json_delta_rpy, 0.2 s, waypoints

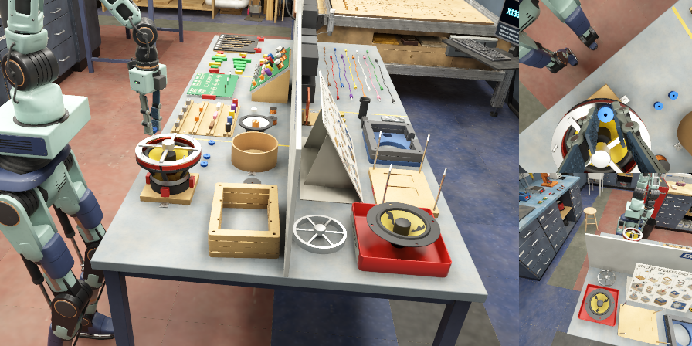R 336 63 184, 0 0 -100, 39 92 0, 23. Base. Camera 757 -1196 831, -6 85 -53, 99 10 4

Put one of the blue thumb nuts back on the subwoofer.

{"arm": {"position": {"x": 0.0, "y": 0.0, "z": -5.0}, "rotation": {"roll": 0.0, "pitch": -0.1, "yaw": 0.0}, "grip": 0.14}, "base": {"forward": 0.0, "left": -0.1, "turn_left": 0.0}}
